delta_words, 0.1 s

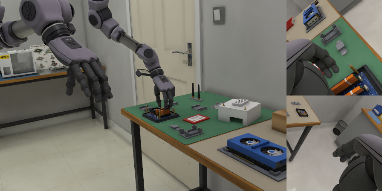R -146 172 693, 0 100 0, 85 0 -53, 96, tips 15 -12 123, 26 105 124, 5 106 125, -16 106 122, -40 102 103. L 63 413 1323, 0 100 0, -50 0 86, 42, tips 15 -18 124, 23 -76 125, 5 -75 125, -11 -40 66, -27 -38 60. Base. Camera 475, -2 26 96, 100 7 0

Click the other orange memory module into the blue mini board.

R right 0t500500500 L down 1 away 1 ccw 1t500500500i500501500m500501500r500500500l500500500 B500500500
